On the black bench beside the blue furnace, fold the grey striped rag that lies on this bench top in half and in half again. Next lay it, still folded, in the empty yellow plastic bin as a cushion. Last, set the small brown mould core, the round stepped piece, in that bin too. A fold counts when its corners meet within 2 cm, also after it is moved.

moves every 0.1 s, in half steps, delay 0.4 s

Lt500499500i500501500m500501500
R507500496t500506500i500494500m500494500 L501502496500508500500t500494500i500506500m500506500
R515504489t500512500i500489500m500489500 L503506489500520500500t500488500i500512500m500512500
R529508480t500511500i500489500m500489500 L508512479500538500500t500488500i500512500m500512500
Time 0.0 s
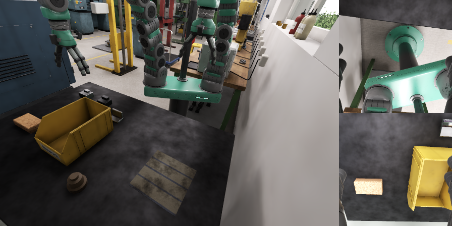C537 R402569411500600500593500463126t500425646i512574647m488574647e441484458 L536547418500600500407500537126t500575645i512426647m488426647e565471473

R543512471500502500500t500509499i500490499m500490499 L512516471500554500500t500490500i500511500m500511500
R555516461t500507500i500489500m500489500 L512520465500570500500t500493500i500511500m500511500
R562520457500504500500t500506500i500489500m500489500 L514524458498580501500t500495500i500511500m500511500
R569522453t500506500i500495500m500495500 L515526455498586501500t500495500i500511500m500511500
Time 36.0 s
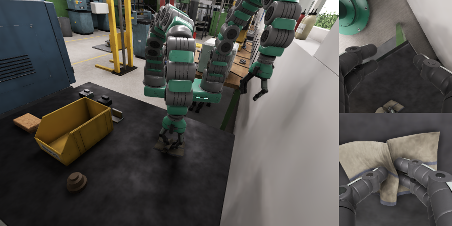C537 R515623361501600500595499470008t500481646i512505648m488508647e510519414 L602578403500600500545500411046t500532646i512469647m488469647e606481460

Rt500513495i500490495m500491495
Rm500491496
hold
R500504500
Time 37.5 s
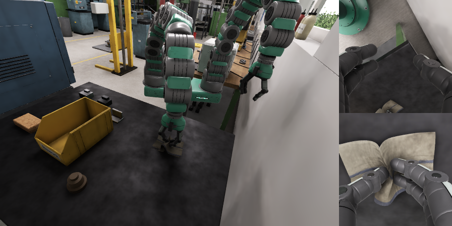C537 R513619362502600500595498469002t500484645i512501646m488503646e508515416 L602578403500600500545500411046t500532646i512469647m488469647e606481460

R461476515
R458480513
R464484512
R473486509
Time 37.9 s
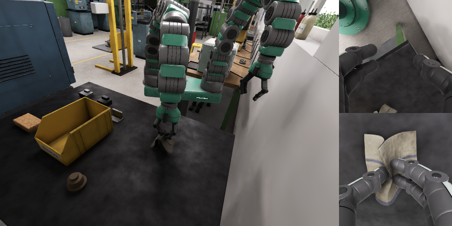C537 R506612364502600499595498470002t500484645i512501646m488503646e504509420 L602578403500600500545500411046t500532646i512469647m488469647e606481460

R487492504
hold
hold
hold
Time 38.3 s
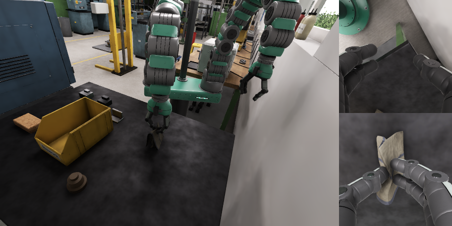C537 R498608367502600500595498470002t500484645i512501646m488503646e499506422 L602578403500600500545500411046t500532646i512469647m488469647e606481460

hold
hold
hold
hold
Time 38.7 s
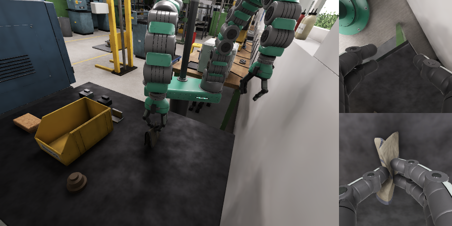C537 R497607367501600500595499470002t500484645i512501646m488503646e499506423 L602578403500600500545500411046t500532646i512469647m488469647e606481460

hold
R506500498503502510500
R511500496506502519500
R519504494509500527500
R523506493510500532500
R528508489511500534500
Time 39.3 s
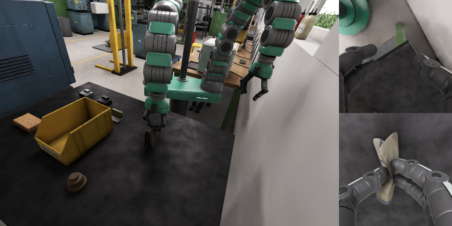C537 R497607367501600500595499469002t500484645i512501646m488503646e500506422 L602578403500600500545500411046t500532646i512469647m488469647e606481460

R530512490513500534500
R540516487510500532500
R546520485509500529500
R550522484508500525500
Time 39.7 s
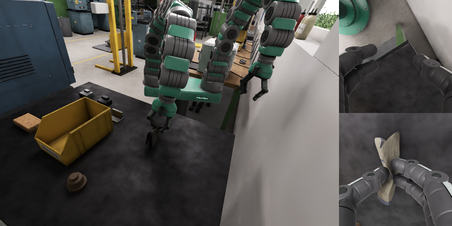C537 R501607366480598507593521470002t500483645i512501646m488503646e514514418 L602578403500600500545500411046t500532646i512469647m488469647e606481460

R547524483506500519500e535566457
R545526483505500515500e540556462
R545526483504500513500e543552465
R544532486504500511500e545552469
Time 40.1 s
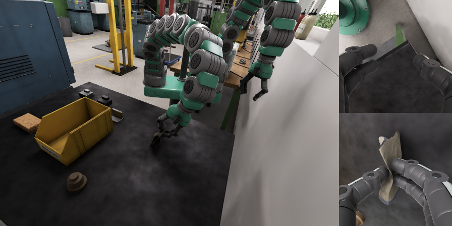C537 R509610363458590513585544472001t500483645i512501646m488503646e523529410 L602578403500600500545500411046t500532646i512469647m488469647e606481460

R540534487502500508500e545546475
R532530490502500506500e541536483
R523524493e532526490
R511514496501500502500e519514494
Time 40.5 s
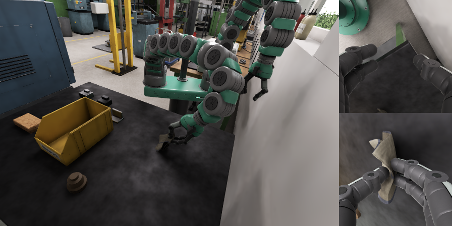C537 R519616360448584517580555474001t500483645i512501646m488503646e532541402 L602578403500600500545500411046t500532646i512469647m488469647e606481460

hold
hold
R500500500500498500500
hold
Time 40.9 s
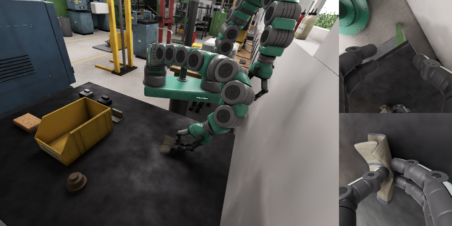C537 R525622358445582518578558475001t500483645i512501646m488503646e538547399 L602578403500600500545500411046t500532646i512469647m488469647e606481460

R500500500499500496500t500510496i500494497m500495497
R500496500497500490500t500505498i500504499m500504499
R499494498496500487500t500499499i500514500m500513500e489456512
R501496497493500483500t500496500i500517500m500515501e490452514
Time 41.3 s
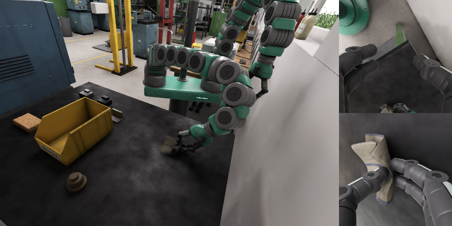C537 R525622358445581518578558475001t500483645i512501646m488503646e539546399 L602578403500600500545500411046t500532646i512469647m488469647e606481460

R501498502496500487500i500515501m500514501e491464511
R502496499i500508501m500507501
hold
hold
